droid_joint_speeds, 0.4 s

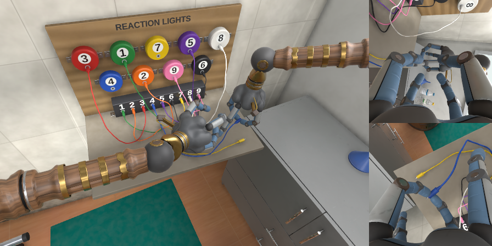R joints 50 98 -108 104 99 -69 30, 654 -260 122, -6 10 -99, 93 36 -2, 7, tips 0 -13 162, 123 0 175, 0 13 162, -120 0 176. L joints 49 80 -109 132 7 -31 -65, 609 -93 238, 51 -79 -34, 73 18 66, 55, tips 0 37 179, 37 0 179, 0 -37 179, -37 0 179. Torso joints 392. Base. Camera 169 184 821, 60 -24 -77, -33 -94 4

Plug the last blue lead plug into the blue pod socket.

[-0.18, -0.03, 0.18, -0.28, 0.24, -0.15, -0.55, 1.00, 0.000, 0.000, 0.000, 0.000, 0.000, 0.000, 0.000, 0.000, 0.000, 0.009, 0.000, 0.004, 0.00, 0.00, 0.00, 0.00, 0.00, -0.01, 0.00, 0.72, 0.000, 0.000, 0.000, 0.000, 0.000, 0.000, 0.000, 0.000, 0.000, 0.000, 0.000, 0.000, 0.002, 0.000, 0.000, 0.000]
